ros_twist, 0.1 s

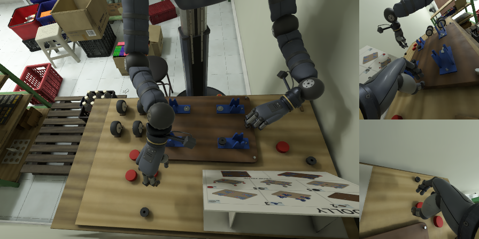R 622 -338 945, 6 5 -100, 66 -75 0, 44, tips 15 17 124, 24 76 125, 6 76 125, -10 40 66, -22 40 59. L 521 40 898, 3 -35 -94, -6 94 -35, 10, tips 16 -35 124, 23 -60 125, 6 -60 125, -10 -40 67, -21 -39 60. Camera 801 -253 1548, -51 4 -86, 25 96 -11

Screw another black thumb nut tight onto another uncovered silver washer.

right_twist: {linear: {x: 0.158, y: -0.160, z: -0.026}, angular: {x: 0.10, y: -0.09, z: 0.15}}
right_gripper: {position: 0.044}
right_thumb: {thumb_x: 0.000, thumb_y: 0.000, thumb_z: 0.000}
right_index: {index_x: 0.000, index_y: 0.000, index_z: 0.000}
right_middle: {middle_x: 0.000, middle_y: 0.000, middle_z: 0.000}
right_ring: {ring_x: 0.000, ring_y: 0.000, ring_z: 0.000}
right_little: {little_x: 0.000, little_y: 0.000, little_z: 0.000}
left_twist: {linear: {x: 0.000, y: 0.000, z: 0.000}, angular: {x: 0.00, y: 0.00, z: 0.00}}
left_gripper: {position: 0.034}
left_thumb: {thumb_x: 0.000, thumb_y: 0.000, thumb_z: 0.000}
left_index: {index_x: 0.000, index_y: 0.000, index_z: 0.000}
left_middle: {middle_x: 0.000, middle_y: 0.000, middle_z: 0.000}
left_ring: {ring_x: 0.000, ring_y: 0.000, ring_z: 0.000}
left_little: {little_x: 0.000, little_y: 0.000, little_z: 0.000}
